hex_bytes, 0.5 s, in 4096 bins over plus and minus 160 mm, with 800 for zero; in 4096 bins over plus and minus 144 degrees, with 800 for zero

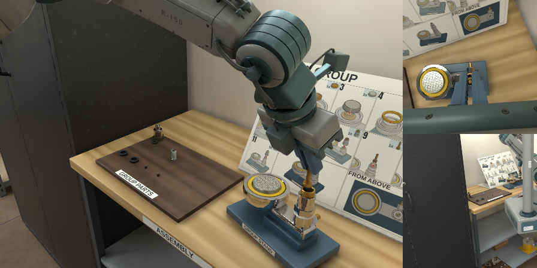R 176 280 446, 42 87 26, 54 0 -84, 6. Camera 468, 0 45 89, 100 0 0

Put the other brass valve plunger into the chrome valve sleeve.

7D27FF8BC800800800FFF
